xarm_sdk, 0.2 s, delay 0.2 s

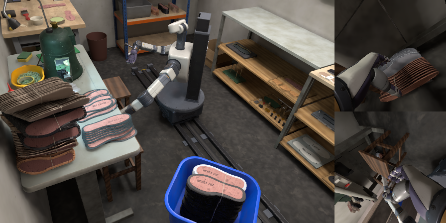R 519 -25 532, -3 95 31, 11 31 -94, 47, tips 15 16 124, 21 78 125, 4 77 125, -12 78 122, -27 80 110. L 547 698 192, 22 22 -95, -66 -69 -31, 96, tips 15 10 124, 21 -102 125, 4 -105 126, -12 -105 122, -28 -102 104. Base. Camera -209 1945 1706, 12 -75 -65, -97 -21 6
right.set_servo_cartesian([518.8, -25.2, 531.9, -71.7, -6.4, -0.3])
right.set_gripper_position(412)
right.move_thumb(15.1, 16.1, 124.2)
right.move_index(21.0, 77.8, 125.2)
right.move_middle(4.0, 77.5, 125.3)
right.move_ring(-12.4, 78.3, 121.8)
right.move_little(-27.2, 80.0, 109.5)
left.set_servo_cartesian([546.9, 698.0, 192.5, -162.0, -0.1, -43.9])
left.set_gripper_position(850)
left.move_thumb(15.2, 10.0, 123.7)
left.move_index(21.2, -102.2, 125.4)
left.move_middle(4.1, -104.6, 125.6)
left.move_ring(-12.3, -104.9, 121.7)
left.move_little(-27.7, -101.6, 103.8)
base.move(0.0, 0.0, 0.0)

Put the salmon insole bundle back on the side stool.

right.set_servo_cartesian([519.0, -25.0, 531.7, -71.7, -6.4, -0.3])
right.set_gripper_position(415)
right.move_thumb(15.3, 16.2, 124.2)
right.move_index(21.0, 77.9, 125.2)
right.move_middle(4.1, 77.6, 125.2)
right.move_ring(-12.5, 77.9, 121.7)
left.set_servo_cartesian([548.2, 700.1, 160.4, -162.0, -0.1, -44.4])
left.move_thumb(15.3, 10.3, 124.2)
left.move_index(21.3, -104.5, 124.8)
left.move_middle(4.1, -104.7, 125.6)
left.move_ring(-12.2, -104.7, 121.8)
left.move_little(-28.0, -102.9, 103.1)
